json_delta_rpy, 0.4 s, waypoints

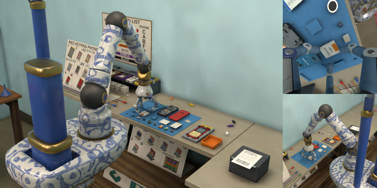R 477 82 28, 0 0 -100, -50 86 0, 52, tips 0 -34 135, 29 17 135, -30 17 135. Base. Camera -786 -1014 838, 69 61 -39, 66 -75 0

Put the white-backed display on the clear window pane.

{"arm": {"position": {"x": 0.1, "y": 0.1, "z": -21.6}, "rotation": {"roll": 0.0, "pitch": -0.1, "yaw": 0.0}, "thumb": {"thumb_x": 0.0, "thumb_y": -0.1, "thumb_z": 0.0}, "index": {"index_x": 0.0, "index_y": 0.1, "index_z": 0.1}, "middle": {"middle_x": -0.1, "middle_y": 0.7, "middle_z": 0.2}}, "base": {"forward": 0.3, "left": -0.1, "turn_left": 0.0}}
